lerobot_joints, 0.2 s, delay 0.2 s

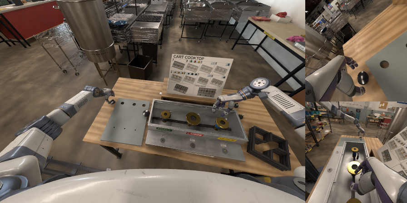R joints 37 66 -42 77 118 -88 -52, 441 -389 1012, -44 23 -87, 46 89 0, 17, tips 15 24 124, 15 70 125, 6 43 74, -10 40 66, -21 39 59. L joints 47 40 -57 56 61 -37 2, 680 357 853, 0 0 -100, -99 17 0, 67, tips 15 -6 125, 24 -87 125, 6 -88 126, -10 -40 66, -22 -39 59. Torso joints 820. Base. Head 0 52. Camera 125 0 1525, 62 0 -79, 0 -100 0
{"right_j1.pos": 37.4, "right_j2.pos": 66.3, "right_j3.pos": -41.6, "right_j4.pos": 77.0, "right_j5.pos": 118.2, "right_j6.pos": -88.0, "right_j7.pos": -52.5, "right_grip.pos": 18, "right_thumb_x.pos": 14.9, "right_thumb_y.pos": 24.2, "right_thumb_z.pos": 124.2, "right_index_x.pos": 15.0, "right_index_y.pos": 69.5, "right_index_z.pos": 125.2, "right_middle_x.pos": 6.2, "right_middle_y.pos": 43.5, "right_middle_z.pos": 73.9, "right_ring_x.pos": -10.0, "right_ring_y.pos": 40.4, "right_ring_z.pos": 65.8, "right_little_x.pos": -21.0, "right_little_y.pos": 39.3, "right_little_z.pos": 59.3, "left_j1.pos": 47.0, "left_j2.pos": 39.8, "left_j3.pos": -57.4, "left_j4.pos": 56.2, "left_j5.pos": 61.3, "left_j6.pos": -37.3, "left_j7.pos": 1.7, "left_grip.pos": 69, "left_thumb_x.pos": 14.9, "left_thumb_y.pos": -6.0, "left_thumb_z.pos": 124.6, "left_index_x.pos": 23.9, "left_index_y.pos": -87.4, "left_index_z.pos": 125.5, "left_middle_x.pos": 6.5, "left_middle_y.pos": -87.7, "left_middle_z.pos": 125.5, "left_ring_x.pos": -9.9, "left_ring_y.pos": -40.0, "left_ring_z.pos": 66.5, "left_little_x.pos": -21.7, "left_little_y.pos": -39.1, "left_little_z.pos": 59.3, "t1.pos": 820.5, "forward.pos": 0.0, "left.pos": 0.0, "turn_left.pos": 0.0, "pan.pos": -0.1, "tilt.pos": 52.0}

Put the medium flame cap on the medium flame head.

{"right_j1.pos": 37.4, "right_j2.pos": 66.2, "right_j3.pos": -41.6, "right_j4.pos": 76.9, "right_j5.pos": 118.2, "right_j6.pos": -88.1, "right_j7.pos": -52.5, "right_grip.pos": 18, "right_thumb_x.pos": 14.7, "right_thumb_y.pos": 24.3, "right_thumb_z.pos": 124.2, "right_index_x.pos": 14.9, "right_index_y.pos": 68.5, "right_index_z.pos": 125.4, "right_middle_x.pos": 6.1, "right_middle_y.pos": 43.6, "right_middle_z.pos": 74.2, "right_ring_x.pos": -10.1, "right_ring_y.pos": 40.5, "right_ring_z.pos": 65.8, "right_little_x.pos": -20.7, "right_little_y.pos": 39.3, "right_little_z.pos": 59.4, "left_j1.pos": 46.4, "left_j2.pos": 37.8, "left_j3.pos": -57.4, "left_j4.pos": 52.5, "left_j5.pos": 61.5, "left_j6.pos": -35.3, "left_j7.pos": -0.2, "left_grip.pos": 64, "left_thumb_x.pos": 14.9, "left_thumb_y.pos": -10.0, "left_thumb_z.pos": 124.6, "left_index_x.pos": 23.9, "left_index_y.pos": -82.4, "left_index_z.pos": 125.5, "left_middle_x.pos": 6.5, "left_middle_y.pos": -82.7, "left_middle_z.pos": 125.5, "left_ring_x.pos": -10.7, "left_ring_y.pos": -40.0, "left_ring_z.pos": 66.0, "left_little_x.pos": -21.6, "left_little_y.pos": -39.1, "left_little_z.pos": 59.2, "t1.pos": 820.5, "forward.pos": 0.0, "left.pos": 0.1, "turn_left.pos": 0.0, "pan.pos": -0.1, "tilt.pos": 52.0}
